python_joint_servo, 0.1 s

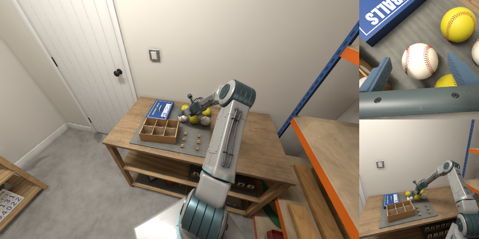R joints 54 52 30 92 -139 -13 -89, 675 -289 111, 68 11 -73, 16 -99 0, 84. Torso joints 519. Base. Head -28 42. Camera -2 111 757, 66 -34 -67, -47 -89 0
arm.servo_j([0.951, 0.906, 0.528, 1.613, -2.423, -0.225, -1.546])
arm.gripper.move(0.084)
torso.move(0.519)
base.move(0.000, 0.000, 0.000)
head.move(-0.484, 0.737)

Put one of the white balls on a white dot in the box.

arm.servo_j([0.938, 0.941, 0.529, 1.591, -2.422, -0.208, -1.555])
